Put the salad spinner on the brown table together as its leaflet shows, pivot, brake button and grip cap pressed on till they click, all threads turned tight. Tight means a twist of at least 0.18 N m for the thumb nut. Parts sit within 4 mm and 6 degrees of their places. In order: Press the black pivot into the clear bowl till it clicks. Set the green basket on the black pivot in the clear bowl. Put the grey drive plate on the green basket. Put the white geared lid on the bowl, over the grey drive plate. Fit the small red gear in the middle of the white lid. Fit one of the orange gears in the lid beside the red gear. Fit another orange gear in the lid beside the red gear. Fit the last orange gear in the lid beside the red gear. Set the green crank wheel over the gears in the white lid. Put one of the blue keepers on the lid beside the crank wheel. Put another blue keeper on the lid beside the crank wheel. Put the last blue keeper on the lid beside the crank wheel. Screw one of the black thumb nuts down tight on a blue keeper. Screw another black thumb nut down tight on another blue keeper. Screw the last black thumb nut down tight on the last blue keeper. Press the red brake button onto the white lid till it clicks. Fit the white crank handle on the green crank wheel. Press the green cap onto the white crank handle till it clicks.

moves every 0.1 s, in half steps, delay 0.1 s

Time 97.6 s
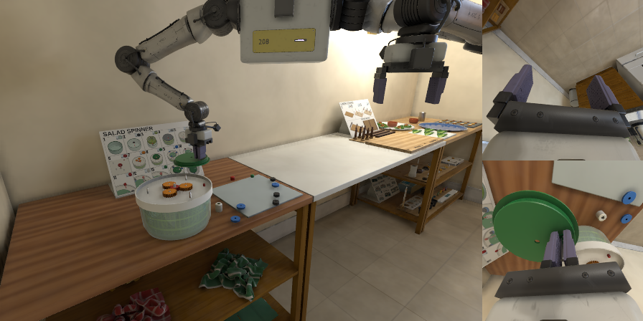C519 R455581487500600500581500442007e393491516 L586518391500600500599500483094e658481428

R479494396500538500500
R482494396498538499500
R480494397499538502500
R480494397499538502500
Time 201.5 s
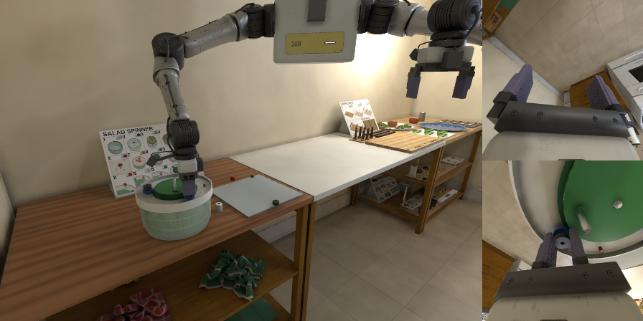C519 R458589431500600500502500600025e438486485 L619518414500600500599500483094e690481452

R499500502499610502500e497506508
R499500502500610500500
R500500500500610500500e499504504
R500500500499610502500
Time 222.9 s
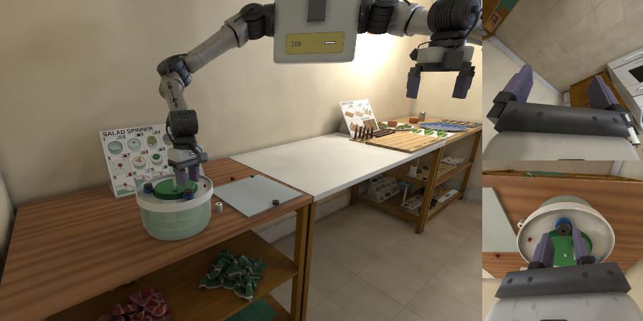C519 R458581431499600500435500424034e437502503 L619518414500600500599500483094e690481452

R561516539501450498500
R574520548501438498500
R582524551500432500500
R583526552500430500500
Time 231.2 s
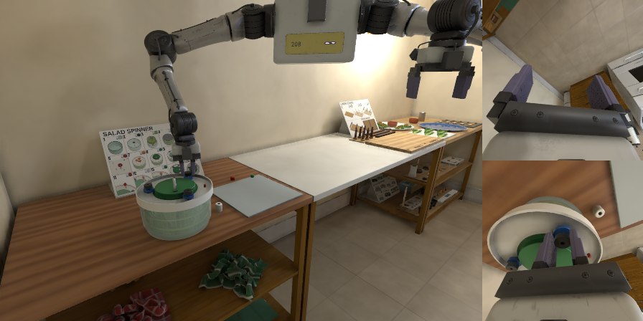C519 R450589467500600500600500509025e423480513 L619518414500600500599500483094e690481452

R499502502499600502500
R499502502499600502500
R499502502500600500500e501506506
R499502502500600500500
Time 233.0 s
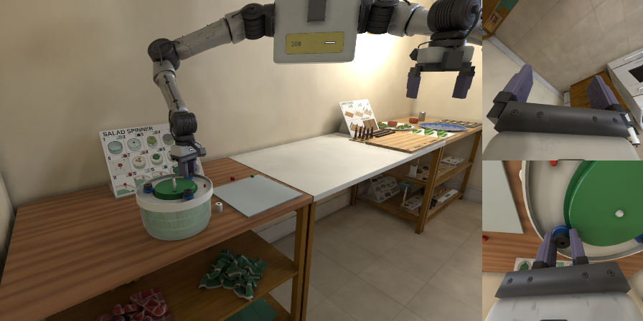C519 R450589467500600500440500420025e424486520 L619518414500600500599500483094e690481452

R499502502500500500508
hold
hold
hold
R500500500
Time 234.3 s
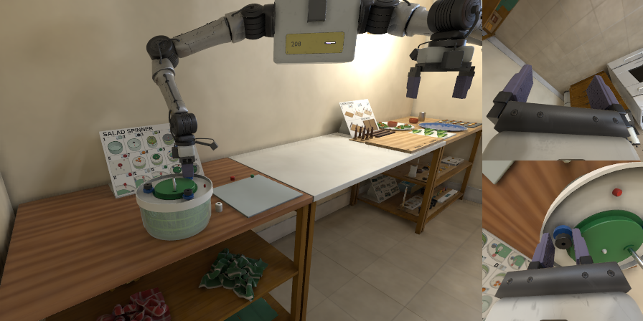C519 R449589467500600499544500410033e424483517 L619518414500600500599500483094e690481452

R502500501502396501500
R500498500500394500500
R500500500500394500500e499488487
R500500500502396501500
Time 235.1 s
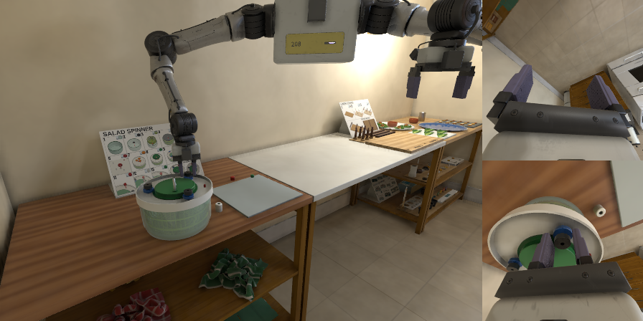C519 R449589467500600500585500552033e423479512 L619518414500600500599500483094e690481452

R501500498500394500500
R499500502502394501500
R500500500502396501500
R501500498500396500500
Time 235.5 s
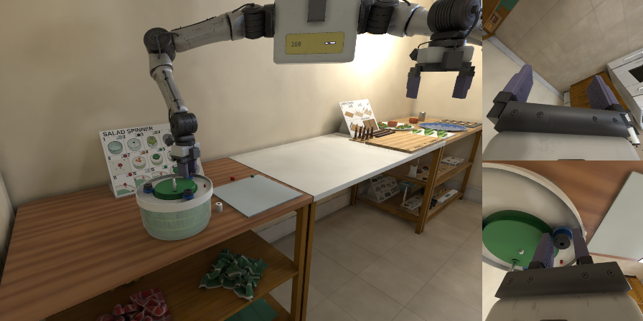C519 R449589467500600500532500595033e424478510 L619518414500600500599500483094e690481452

R500500500500396500500
R499500502500396500500e500500500
R500500500500396500500
R499500502502396501500e500500500
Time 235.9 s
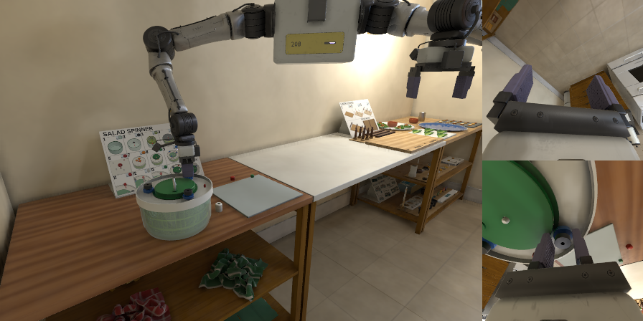C519 R449589467500600500448500585033e424477509 L619518414500600500599500483094e690481452

R499500497500402500467e499504504
R500500500500438500500
R500500500500478500500
R500500500
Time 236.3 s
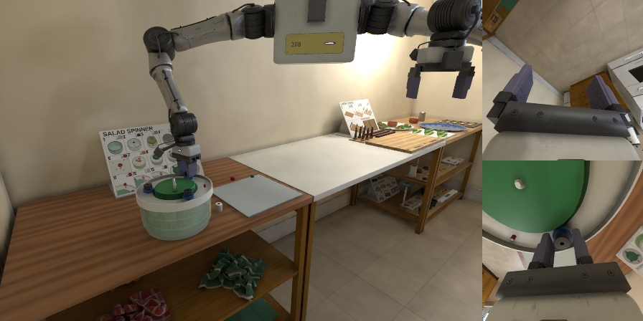C519 R449589467500600500420500560027e424477509 L619518414500600500599500483094e690482452

hold
hold
R500500500500508500500
R500500500500544500500
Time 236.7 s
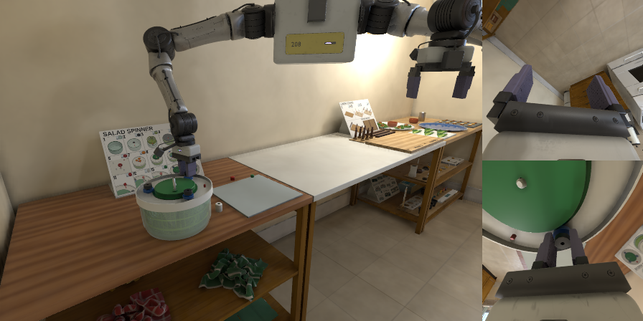C519 R449589467500600500424500565025e424477509 L619518414500600500599500483094e690482452

R500500500500582500500
R500500500500602500500
R500500500500604500500
R500500500500604500500
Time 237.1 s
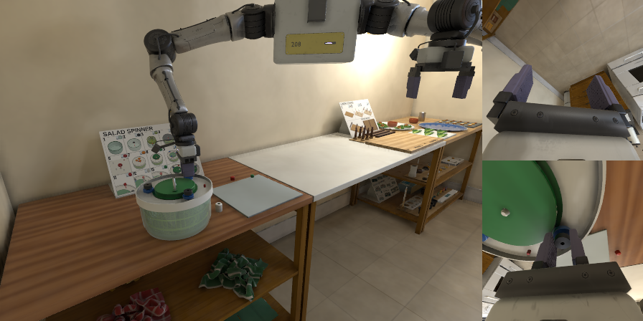C519 R449589467500600500488500599025e423480512 L619518414500600500599500483094e690482452

R500500500500604500500
R500500500500606500500e500504507
R500500500500606500500
R500500500500604500500
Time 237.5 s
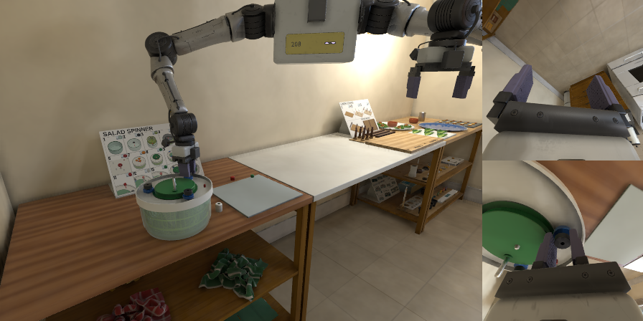C519 R449589467500600500562500579025e424481514 L619518414500600500599500483094e690481452

R500500500500604500500
R500500500500606500500
R500500500499606502500
R500500500499604502500e500504507
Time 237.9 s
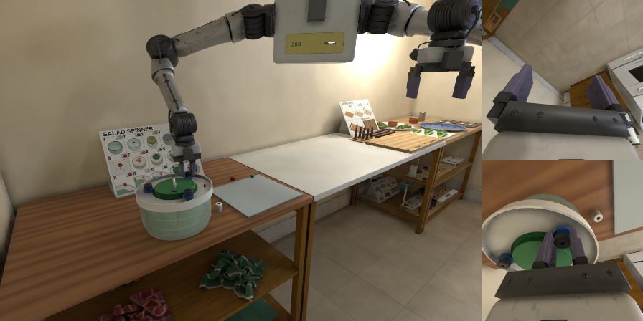C519 R449589467500600500598500521025e424484517 L619518414500600500599500483094e690481452

R500500500500604500500
R500500500500604500500
R500500500499604502500
R500500500499606502500
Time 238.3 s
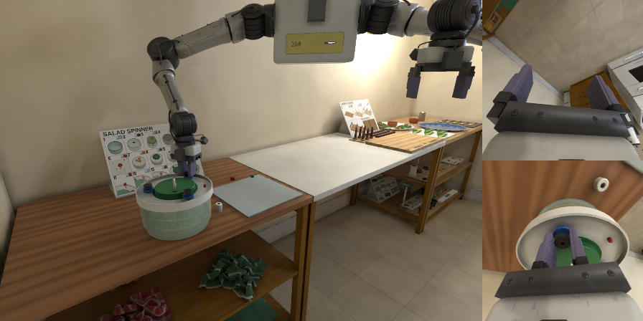C519 R450589467500600500584500447025e424485519 L619518414500600500599500483094e690481452

R499500502500604500500e501504506
R499500502500604500500
R500500500500606500500
R500500500500606500500
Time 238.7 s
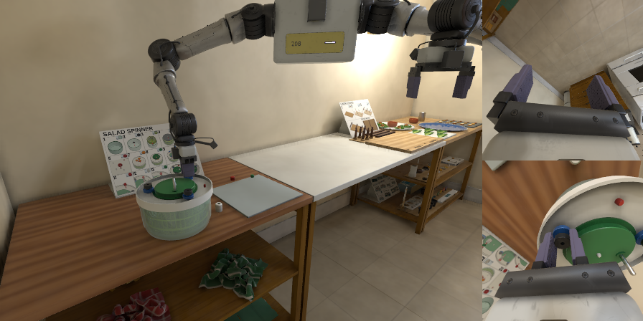C519 R449589467500600500522500402025e424487521 L619518414500600500599500483094e690481452

R500500500500604500500
R500500500499604502500e501506506
R500500500499598502500
R500500500500562500500
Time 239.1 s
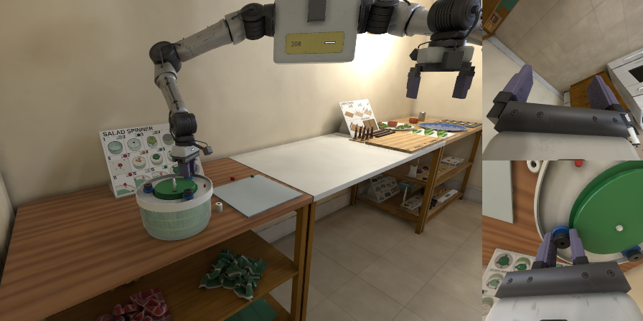C519 R449589467500600500443500418025e424488523 L619518414500600500599500483094e690481452

hold
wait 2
R500500500500500500510
R500500500500500500508
hold
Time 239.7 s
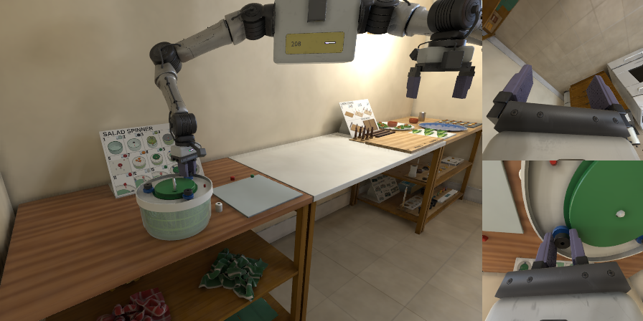C519 R449589467500600500440500420025e425489523 L619518414500600500599500483094e690481452

hold
hold
hold
R500500500500476500500
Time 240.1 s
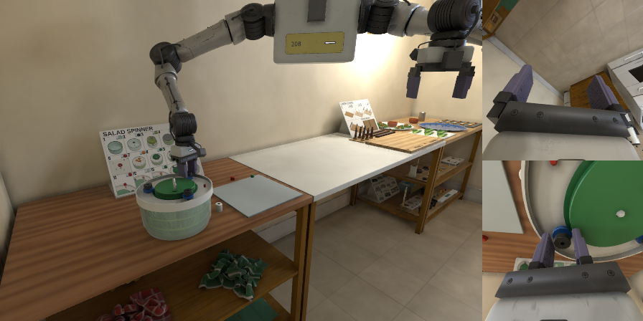C519 R449589467500600500442500419033e425489523 L619518414500600500599500483094e690481452

R500500500500434500500
R500500500500406500500
R500500500500398500500e498490489
R500500500500396500500
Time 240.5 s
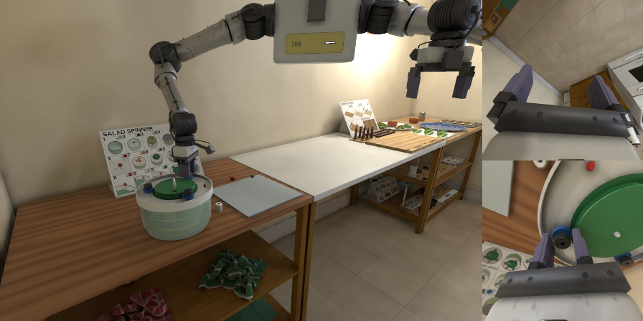C519 R450589467500600500497500400033e424487521 L619518414500600500599500483094e690481452

R500500500500396500500
R500500500500396500500
R500500500500394500500
R500500500500394500500e497488486
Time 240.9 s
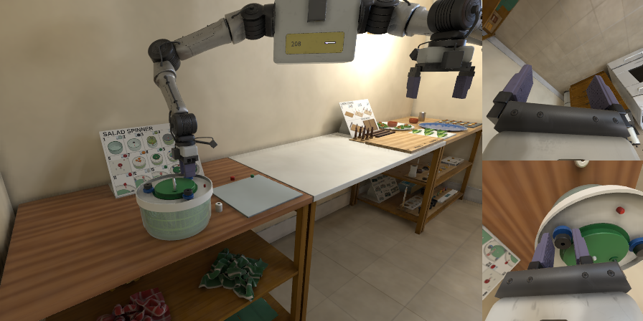C519 R449589467500600499568500427033e424486520 L619518414500600500599500483094e690481452

R500500500502396501500
R499498497502396501500
R500500500500396500500
R500500500500394500500
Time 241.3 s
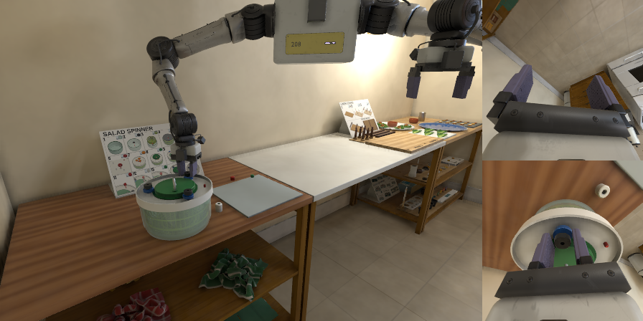C519 R450589467500600500600500497033e424484518 L619518414500600500599500483094e690482452

R499500502502396501500
R500500500500396500500e500490486
R500500500500396500500
R500500500500396500500
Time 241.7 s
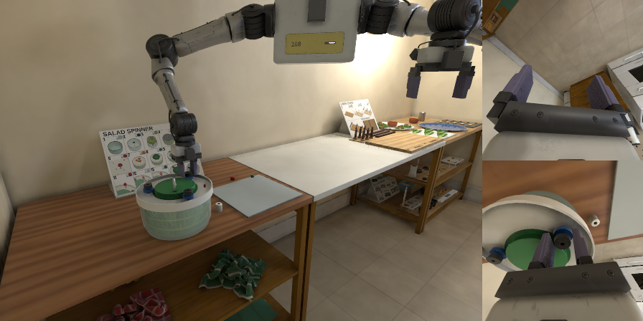C519 R449589467500600500566501575033e423482515 L619518414500600500599500483094e690481452

R500500500502394501500
R501500498500396500500
R501500498500396500500e500490486
R500500500500396500500
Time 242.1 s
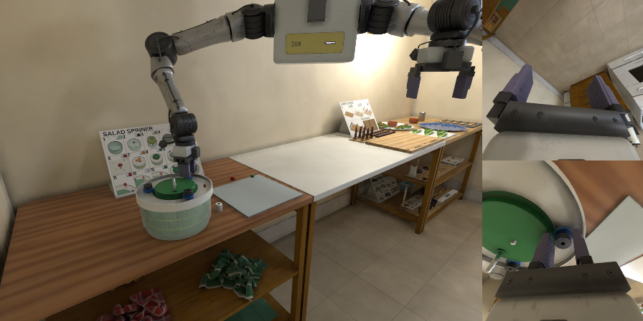C519 R450589467500600500493500600033e424480513 L619518414500600500599500483094e690481452

R500500500500394500500
R499500502502394501500
R500500500502396501500e501488484
R500500500500420500500
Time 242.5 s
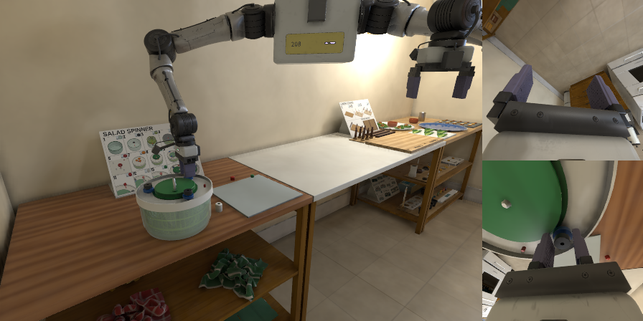C519 R450589467500600500431500573033e424478510 L619518414500600500599500483094e690481452

R500500500500460500500
hold
hold
R501500498500502500467
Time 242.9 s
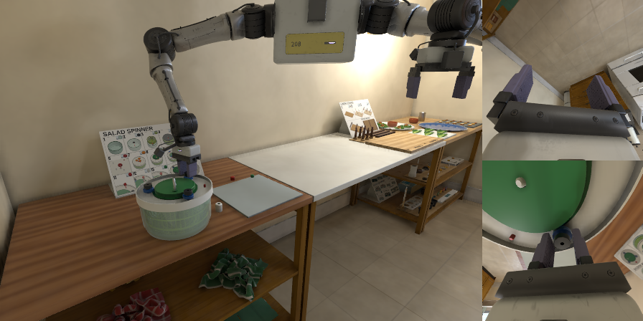C519 R449589467500600500420500560033e424478510 L619518414500600500599500483094e690481452

R500500500
hold
hold
hold
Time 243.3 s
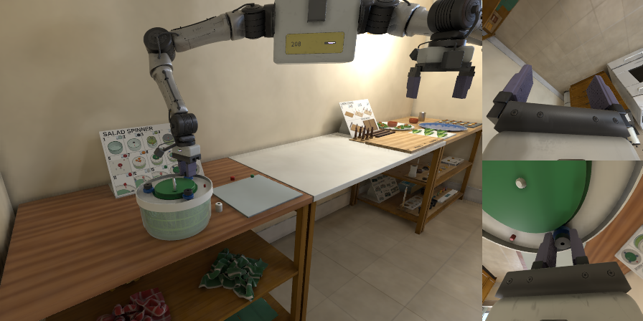C519 R450589467500600500420500560025e424478510 L619518414500600500599500483094e690481452

hold
R500500500500522500500
R500500500500564500500
R500500500498594499500
R500500500498604499500e498506513
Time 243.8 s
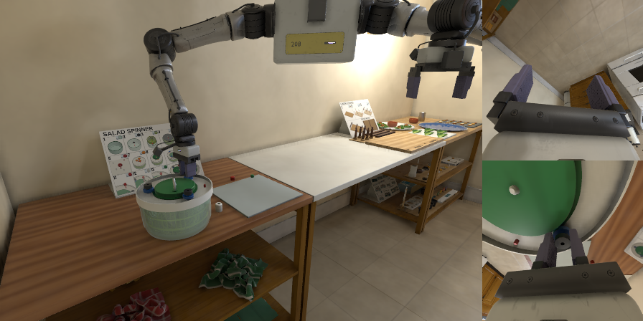C519 R450589467500600500442500582025e424479511 L619518414500600500599500483094e690481452

R500500500500606500500
R500500500500606500500
R500500500498604499500
R500500500498604499500
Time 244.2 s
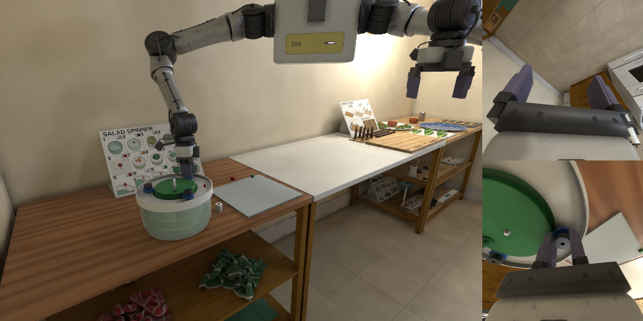C519 R450589467500600500527500596025e424481514 L619518414500600500599500483094e690481452

R500500500499606502500e500504507
R500500500499604502500
R500500500500604500500
R500500500500604500500
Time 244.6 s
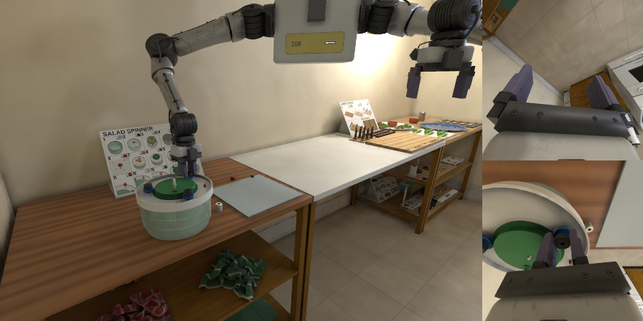C519 R450589467500600500582500558025e424483516 L619518414500600500599500483094e690481452

R500500500499606502500
R500500500499606502500e500504507
R500500500499604502500
R500500500499604502500
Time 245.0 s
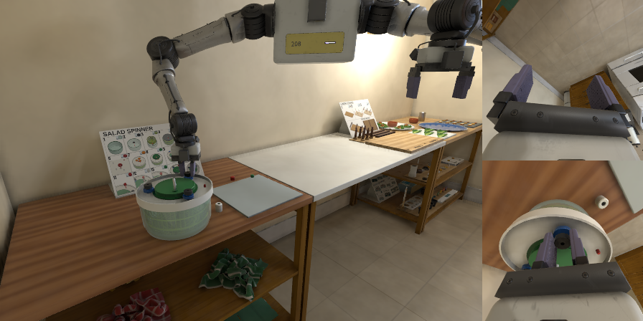C519 R450589467500600500596500474025e424484518 L619518414500600500599500483094e690481452

R500500500499606502500
R500500500500604500500
R497500501500604500500e500504507
R497500501499604502500
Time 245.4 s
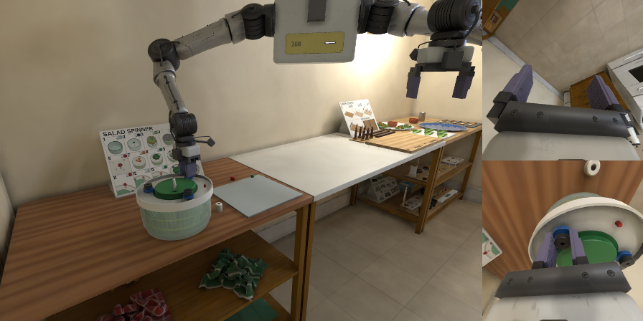C519 R450589467500600500549500413025e424486520 L619518414500600500599500483094e690481452

R500500500500606500500
R500500500500606500500
R500500500500604500500
R500500500500604500500e501504506
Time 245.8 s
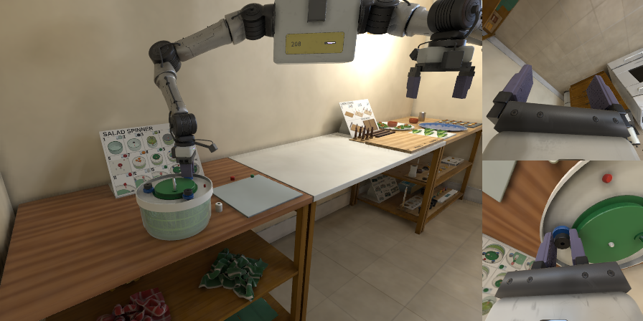C519 R449589467500600500473500404025e424488522 L619518414500600500599500483094e690481452

R500500500500582500500
R500500500500540500500
hold
hold
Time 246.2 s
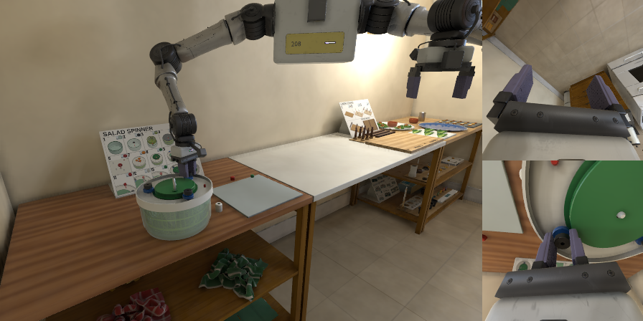C519 R449589467500600500440500420025e425489523 L619518414500600500599500483094e690481452

R500500500500500500510
R500500500500500500508
hold
hold
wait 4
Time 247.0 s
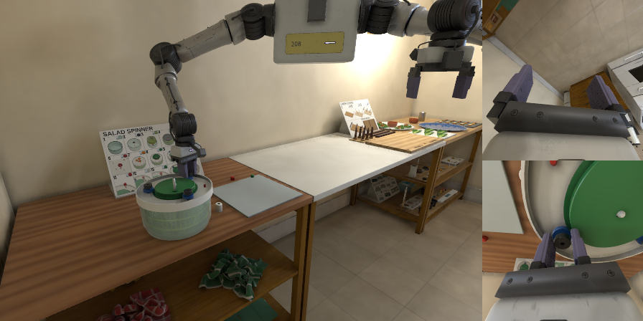C519 R449589467500600500440500420033e425489523 L619518414500600500599500483094e690481452

R500500500500492500500
R500500500500456500500
R500500500500418500500
R500500500500400500500
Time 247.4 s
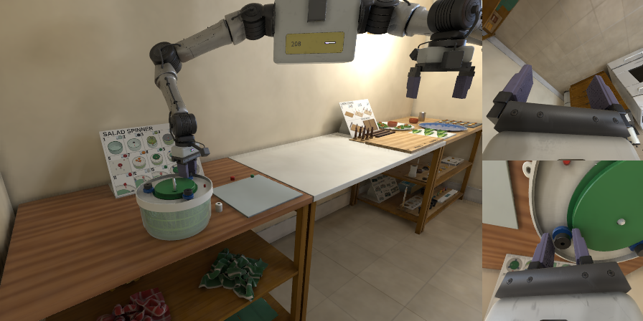C519 R450589467500600500468500405033e424488522 L619518414500600500599500483094e690481452

R500500500500396500500e497488491
R500500500500394500500
R498498499500394500500
R500500500500396500500
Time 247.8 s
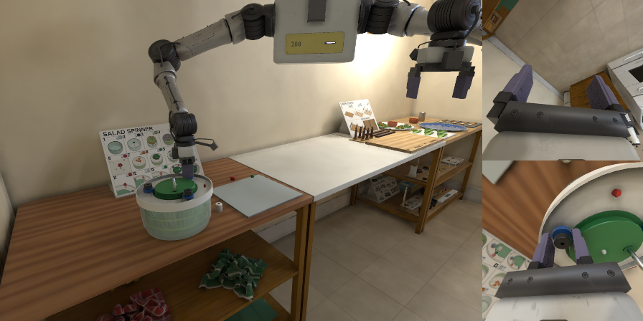C519 R449589467500600500545500411033e424486520 L619518414500600500599500483094e690481452

R500500500500396500500e498490489
R500500500500396500500
R500500500500396500500
R500500500502396501500
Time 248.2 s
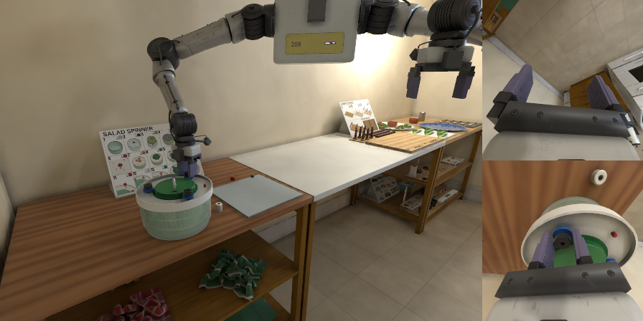C519 R449589467500600500597500477033e424485519 L619518414500600500599500483094e690482452

R500500500502396501500
R500500500500396500500e499488487
R500500500500394500500
R501500498500394500500
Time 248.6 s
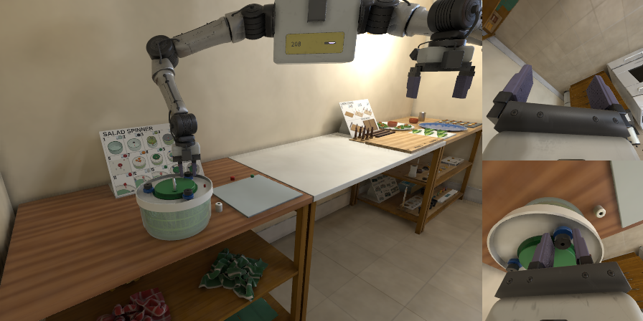C519 R449589467500600500585500553033e424483516 L619518414500600500599500483094e690481452

R500500500500396500500
R499500502500396500500
R500500500502396501500e500488486
R501500498502396501500
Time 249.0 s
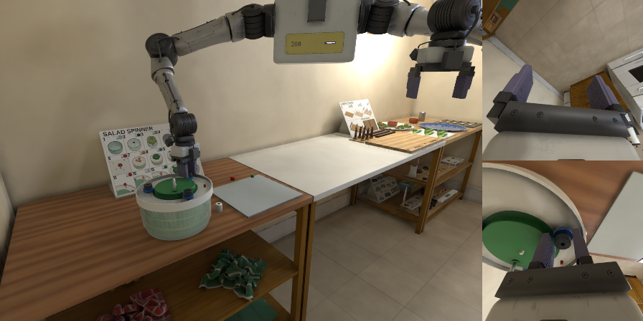C519 R449589467500600500532500595033e424481514 L619518414500600500599500483094e690481452

R501500498500396500500
R499500502500396500500
R500500500500394500500
R501498498500394500500e501486481
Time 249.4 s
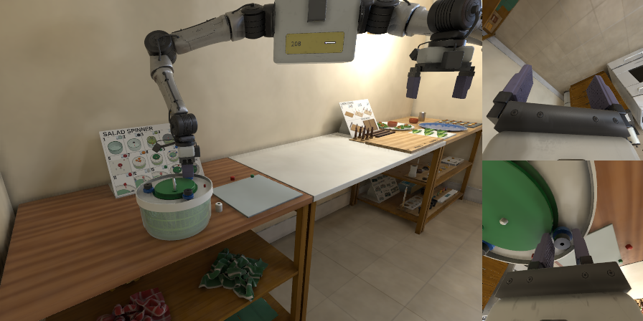C519 R450589467500600500447500585033e424480512 L619518414500600500599500483094e690481452

R500500500500402500500
R498500499500440500500
R499500502500478500500
hold
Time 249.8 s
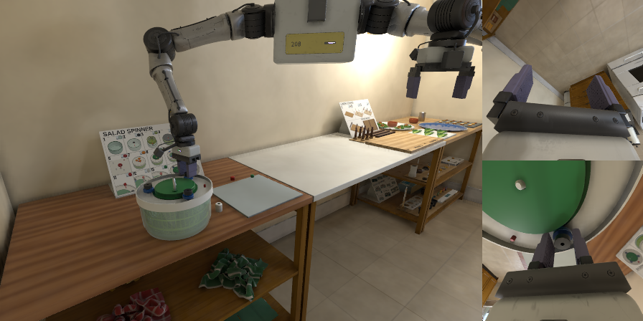C519 R449589467500600500420500559033e424478509 L619518414500600500599500483094e690481452

R500500500500502500467
hold
hold
hold
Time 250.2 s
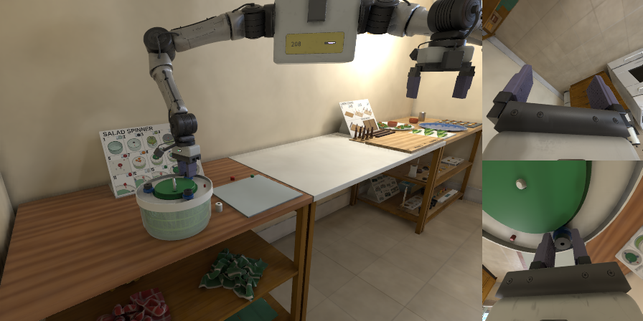C519 R449589467500600500420500560026e424478509 L619518414500600500599500483094e690481452

hold
hold
R500500500500506500500
R500500500500542500500
R500500500500582500500
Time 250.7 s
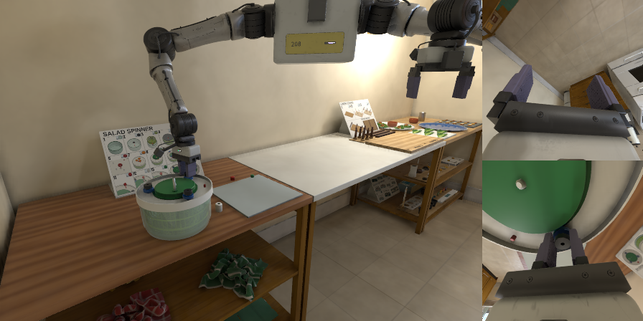C519 R449589467500600500428500570025e424478510 L619518414500600500599500483094e690481452

R500500500500602500500
R500500500500606500500
R500500500500606500500e499504509
R500500500500604500500
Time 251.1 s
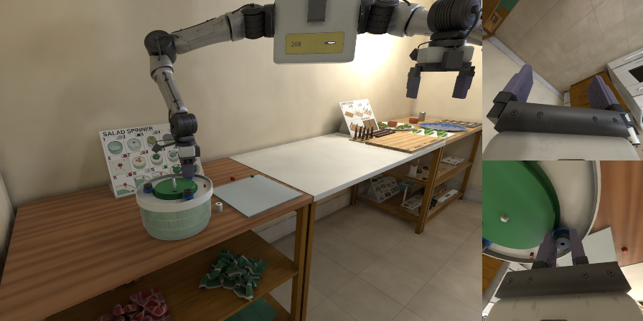C519 R449589467500600500488500599025e424480513 L619518414500600500599500483094e690481452

R500500500500604500500
R500500500498606499500
R500500500498606499500
R500500500500604500500
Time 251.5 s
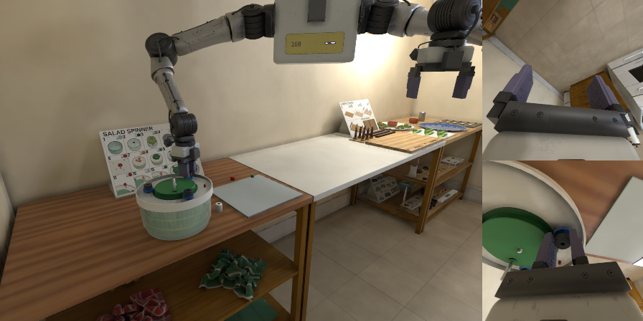C519 R449589467500600500569500572025e424483516 L619518414500600500599500483094e690481452

R500500500500604500500e500504507
R500500500500604500500
R500500500500604500500
R500500500500606500500
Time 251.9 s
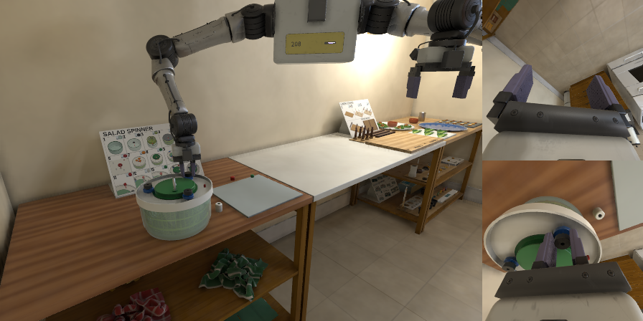C519 R450589467500600500600500502025e424484517 L619518414500600500599500483094e690481452

R500500500500604500500
R500500500500604500500e500504507
R500500500499604502500
R499500502499606502500
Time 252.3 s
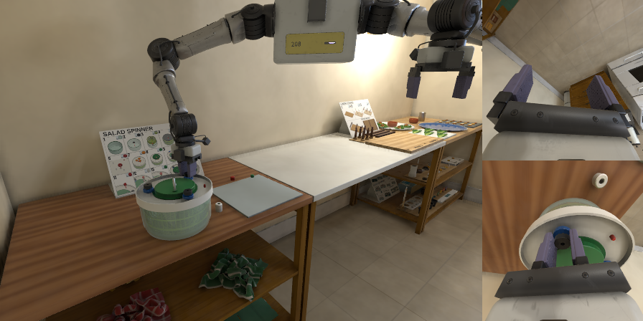C519 R450589467500600500573500431025e424486519 L619518414500600500599500483094e690482452

R499500502500606500500
R498500499500604500500
R498500499500604500500e501504506
R500500500500606500500
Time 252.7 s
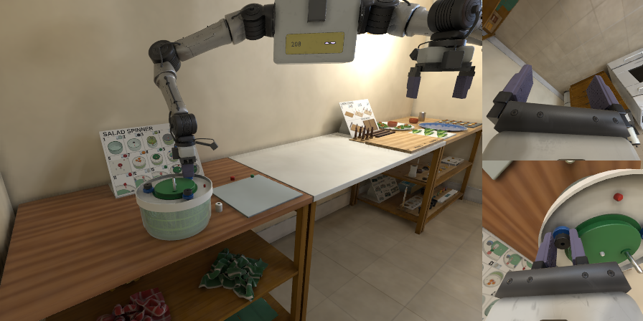C519 R450589467500600500503500400025e424488521 L619518414500600500599500483094e690481452

R500500500500606500500
R500500500499596502500
R500500500499560502500
R500500500500522500500
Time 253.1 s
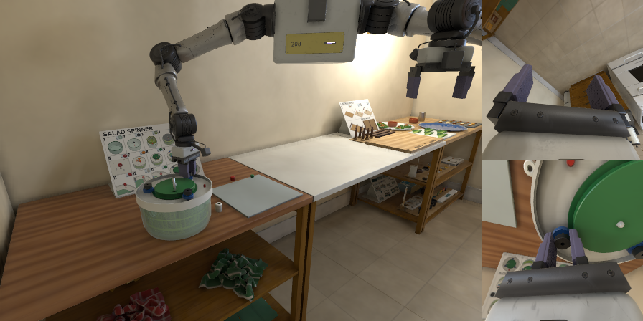C519 R450589467500600500444500417025e425489523 L619518414500600500599500483094e690481452

hold
hold
R500500500500500500510
R499500502500500500508
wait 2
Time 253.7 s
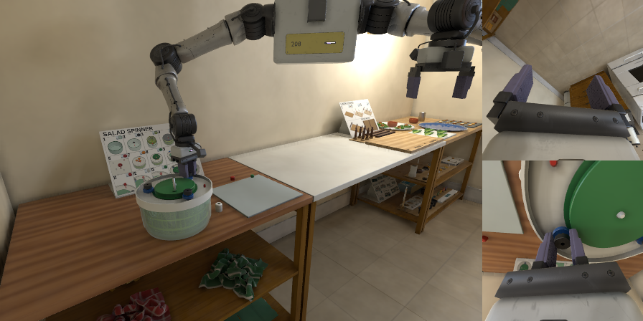C519 R449589467500600500440500420030e425489523 L619518414500600500599500483094e690481452

hold
hold
R501500498498492499500
R501500498500456500500e498492492
